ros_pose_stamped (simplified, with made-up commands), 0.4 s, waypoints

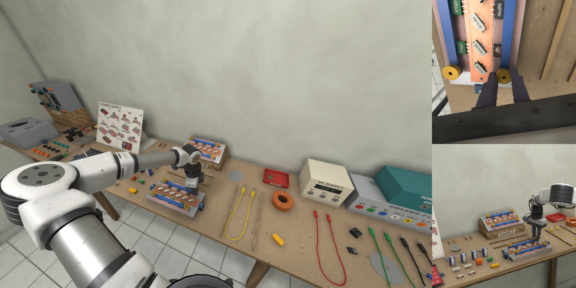R 687 -36 58, 0 0 -100, 95 -33 0, 22. Base. Camera 255 -22 639, 78 -21 -59, -25 -97 0
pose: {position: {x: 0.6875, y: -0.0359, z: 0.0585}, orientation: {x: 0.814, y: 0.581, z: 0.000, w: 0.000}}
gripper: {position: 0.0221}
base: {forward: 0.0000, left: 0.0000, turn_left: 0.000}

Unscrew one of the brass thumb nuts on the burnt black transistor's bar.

pose: {position: {x: 0.6875, y: -0.0359, z: 0.0585}, orientation: {x: 0.607, y: 0.795, z: 0.000, w: 0.000}}
gripper: {position: 0.0371}
base: {forward: 0.0000, left: 0.0001, turn_left: 0.000}
